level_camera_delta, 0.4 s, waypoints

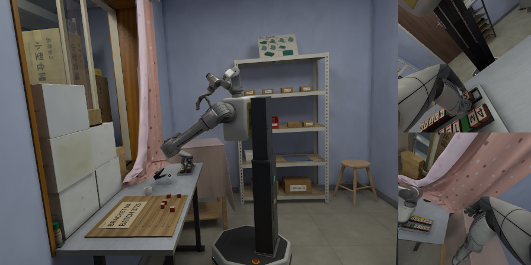R 34 115 2155, 0 100 0, -91 0 42, 104, tips 9 -10 133, 25 112 135, 7 113 135, -11 113 131. L -119 555 1949, 5 100 4, -99 5 10, 8, tips 16 -34 134, 16 -67 135, 7 -48 68, -12 -47 60. Base. Camera 598, -1 14 99, 100 7 0

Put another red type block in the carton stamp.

R500500500t500500500 L502502501495500506492t501481494i503519493m500500500r500500500 B500500500
